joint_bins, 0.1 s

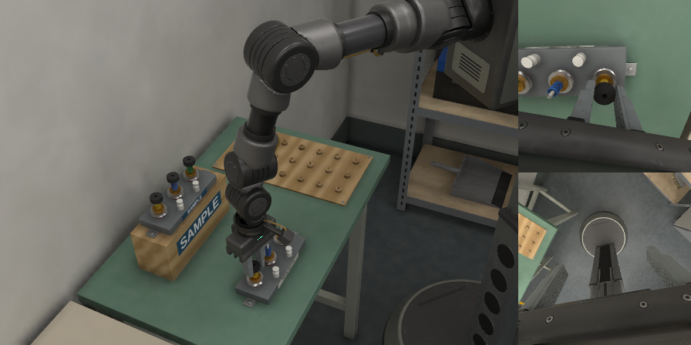R joints 132 15 -83 134 -70 40 -141, 305 -81 478, 0 0 -100, 0 -100 0, 110. L joints 43 105 -129 93 -4 9 106, 9 709 68, 0 0 -100, -44 90 0, 27. Torso joints 895. Base. Camera -889 1000 1125, 72 -26 -64, -37 -93 -5

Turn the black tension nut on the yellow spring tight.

128 128 128 128 128 128 128 255 119 127 133 129 132 128 88 39 128 128 128 128
